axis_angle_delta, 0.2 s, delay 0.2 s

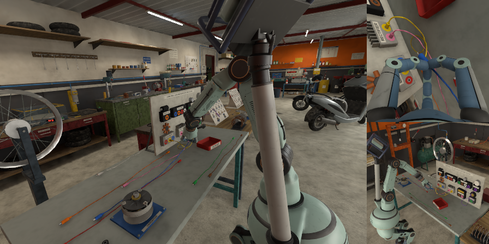R 480 -94 914, 47 -45 -76, -37 68 -63, 1, tips 0 -7 131, 9 3 134, -9 3 133. Base. Camera -164 689 1333, 63 -72 -28, -76 -65 -5

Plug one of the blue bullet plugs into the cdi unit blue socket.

position: 2.0 -2.7 2.6; rotation: -0.04 -0.23 0.97 17.1; gripper: 0.0; thumb: 0.0 0.4 -0.2; index: -1.0 -0.4 -0.7; middle: 1.0 -0.4 -0.7
base: 0.0 0.0 0.0
